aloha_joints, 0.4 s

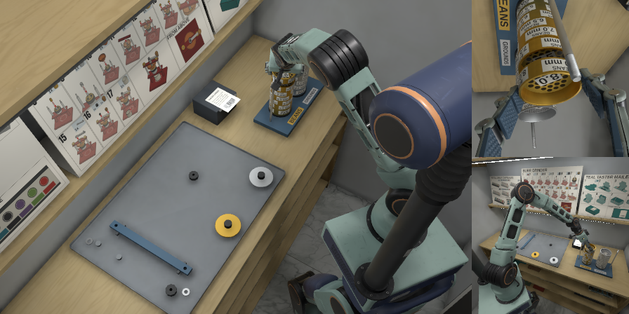R joints -40 38 -38 104 -2 17 44, 650 14 210, 50 -28 -82, 48 87 0, 78. Torso joints 386. Base. Camera -323 571 1252, 55 -22 -81, -37 -93 0
[-0.695, 0.664, -0.665, 1.815, -0.031, 0.296, 0.772, 0.56, 0.386, 0.000, 0.000, 0.000]

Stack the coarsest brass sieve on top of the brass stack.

[-0.703, 0.647, -0.675, 1.812, -0.036, 0.316, 0.770, 0.52, 0.386, 0.000, 0.000, 0.000]
